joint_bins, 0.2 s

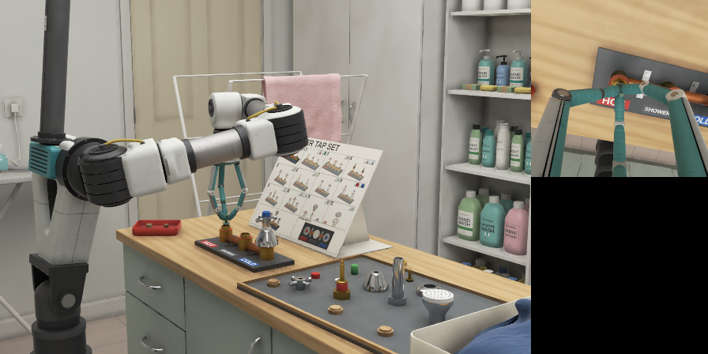R joints 108 22 -91 94 -79 93 2, 491 34 964, 0 0 -100, -34 -94 0, 3, tips 0 -6 199, 8 5 199, -7 4 199. Torso joints 271. Base. Camera -575 -1607 1430, 58 79 -18, 81 -59 -1

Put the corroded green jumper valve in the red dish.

128 121 129 125 129 128 125 0 128 128 128 128 128 128 128 128 128 128 128 128 128
